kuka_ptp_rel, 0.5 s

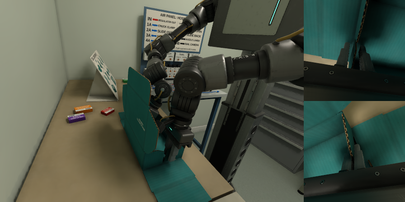R joints 49 15 -84 78 -54 -66 148, 554 -129 21, 50 -17 -85, -33 -95 0, 2. L joints 64 10 -95 67 -67 -24 135, 538 91 36, 10 -1 -100, -16 -99 0, 22. Torso joints 930. Base. Camera 812 351 394, -52 -75 -41, -84 53 10

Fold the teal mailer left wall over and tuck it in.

R: PTP_REL {A1 -0.62, A2 -0.98, A3 1.61, A4 -1.69, A5 -0.91, A6 -0.52, A7 0.59}
R: GRIP(0.0)
L: PTP_REL {A1 2.32, A2 15.42, A3 3.11, A4 16.95, A5 5.00, A6 -2.92, A7 -1.30}
L: GRIP(14.5)
